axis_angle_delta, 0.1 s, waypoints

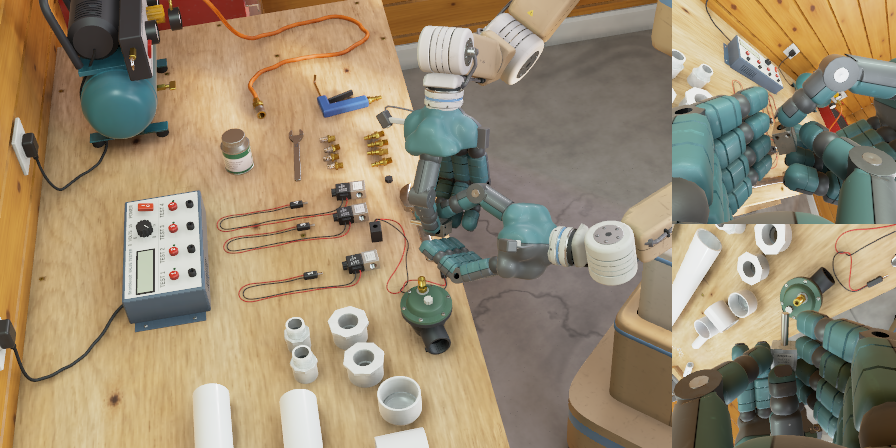R 654 -257 1137, 40 18 -90, -90 -9 -42, 24, tips 0 -26 179, 43 23 183, 14 24 183, -14 24 183, -43 23 183. L 666 -232 1126, 18 -97 -17, -58 -24 78, 32, tips 0 31 180, 43 -27 183, 14 -27 183, -14 -27 183, -43 -27 183. Camera 1690 513 2359, -52 -51 -69, -61 78 -11

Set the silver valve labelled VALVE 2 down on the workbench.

right position: 0.1 -0.4 -0.2; rotation: -0.56 0.09 0.83 2.4; gripper: 0.9; thumb: 0.0 1.9 -0.7; index: 0.0 -0.8 -0.2; middle: 0.0 -0.9 -0.3; ring: 0.0 -0.9 -0.3; little: 0.0 -0.8 -0.2
left position: -0.9 4.4 1.0; rotation: -0.72 0.14 -0.68 0.1; gripper: 3.1; thumb: 0.0 -0.1 0.0; index: 0.0 0.1 0.0; middle: 0.0 -0.1 0.0; ring: 0.0 -0.1 0.0; little: 0.0 0.1 0.0
